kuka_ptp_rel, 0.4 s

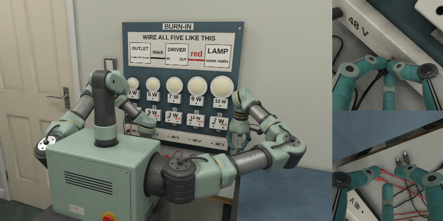R joints 97 55 -73 96 -141 138 42, 508 -350 133, 12 -1 -99, -60 80 -8, 24, tips 0 -20 147, 17 10 147, -17 10 147. L joints 121 10 -137 108 -152 89 71, 632 146 82, 78 35 -52, 63 -36 69, 4, tips 0 6 142, 11 -3 145, -12 -3 145. Torso joints 197. Base. Camera -505 -367 583, 91 32 -28, 34 -94 2

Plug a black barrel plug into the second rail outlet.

R: PTP_REL {A1 -0.03, A2 -0.11, A3 -0.05, A4 -0.22, A5 -0.02, A6 -0.06, A7 -0.08}
R: GRIP(23.8)
L: PTP_REL {A1 -0.29, A2 -0.02, A3 0.06, A4 -0.72, A5 0.14, A6 -0.35, A7 -0.35}
L: GRIP(9.3)
L: SET_thumb({thumb_x 0.0, thumb_y -1.9, thumb_z -0.2})
L: SET_index({index_x -1.4, index_y 1.9, index_z -2.1})
L: SET_middle({middle_x 2.9, middle_y 0.9, middle_z -3.0})
